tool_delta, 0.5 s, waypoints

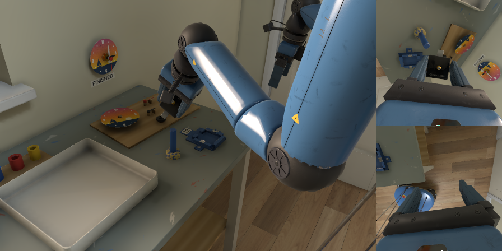R 297 396 940, -13 99 11, 51 -3 86, 94. L -33 384 721, -26 86 45, -77 -46 44, 55. Base. Camera 544, 1 53 85, 100 -2 0

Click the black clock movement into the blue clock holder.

R500500500 L435456519503507598484
